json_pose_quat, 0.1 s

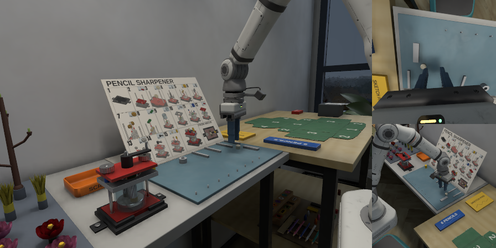R 472 -213 54, 1 1 -100, -3 100 1, 30. Camera 184 458 245, 57 -80 -19, -82 -58 -5
{"arm": {"position": [0.472, -0.213, 0.054], "rotation": [0.004, -0.015, 1.000, 0.003], "gripper": 0.030}}

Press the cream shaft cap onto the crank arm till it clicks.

{"arm": {"position": [0.470, -0.239, 0.047], "rotation": [0.000, -0.075, 0.997, 0.000]}}
